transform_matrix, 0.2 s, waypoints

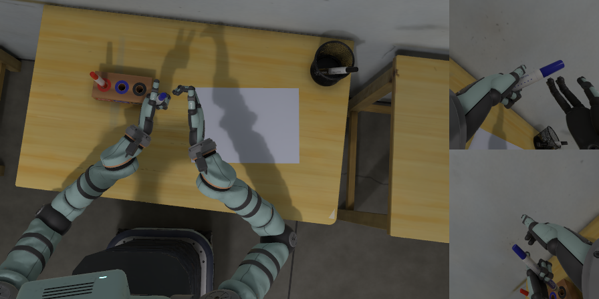R 563 -109 299, 43 88 19, 90 -41 -12, 0, tips 54 80 67, 19 68 88, 4 71 93. L 585 -129 227, 31 -95 8, -95 -31 8, 0, tips 53 -81 66, 19 -35 50, 4 -38 47. Base. Camera 362 -246 1398, 9 1 -100, 3 -100 0
right matrix: 0.028 0.902 0.430 0.563 -0.222 -0.414 0.883 -0.109 0.975 -0.120 0.189 0.299; gripper: 0.000; thumb: 0.054 0.080 0.067; index: 0.019 0.068 0.088; middle: 0.004 0.071 0.093
left matrix: 0.051 -0.948 0.314 0.585 0.097 -0.308 -0.946 -0.129 0.994 0.078 0.076 0.227; gripper: 0.000; thumb: 0.053 -0.081 0.066; index: 0.019 -0.035 0.050; middle: 0.004 -0.038 0.047
base: 0.000 0.000 0.000

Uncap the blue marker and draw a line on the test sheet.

right matrix: 0.016 0.903 0.429 0.578 -0.221 -0.415 0.883 -0.078 0.975 -0.109 0.193 0.306; middle: 0.004 0.070 0.094
left matrix: 0.051 -0.948 0.314 0.586 0.098 -0.308 -0.946 -0.128 0.994 0.079 0.077 0.227; thumb: 0.054 -0.081 0.067; index: 0.019 -0.038 0.047; middle: 0.004 -0.041 0.044
